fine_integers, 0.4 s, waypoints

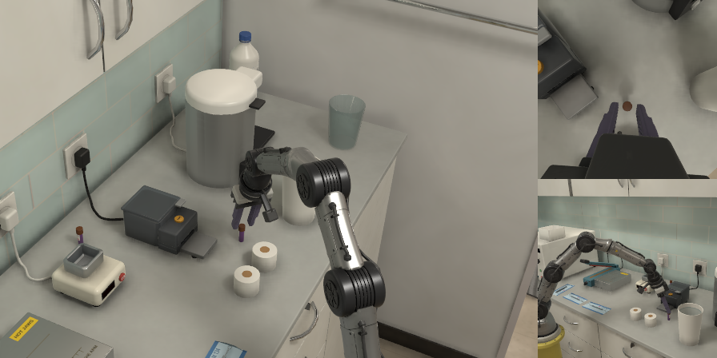R 426 -395 62, 25 -23 -94, -68 -74 0, 27. Camera -159 891 1222, 31 -75 -59, -91 -42 6
42628,-39467,6193,27698,-10822,4943,2698

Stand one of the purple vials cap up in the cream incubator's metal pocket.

42928,-39695,4852,27698,-10820,4946,2698
